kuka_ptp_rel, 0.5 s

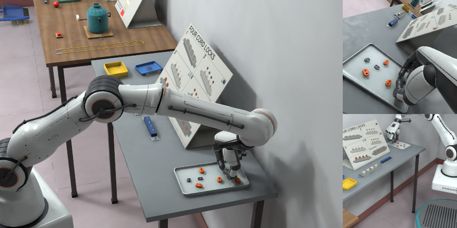R joints 36 45 61 2 106 -148, 634 -267 13, 0 1 -100, 30 95 1, 0, tips 24 51 154, 26 82 156, 9 62 97, -14 58 87, -30 57 78. Torso joints 342. Base. Camera -268 -1226 1077, 49 68 -55, 82 -58 1

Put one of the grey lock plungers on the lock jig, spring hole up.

PTP_REL {A1 -2.37, A2 -14.19, A3 13.77, A4 5.00, A5 -7.24, A6 11.65}
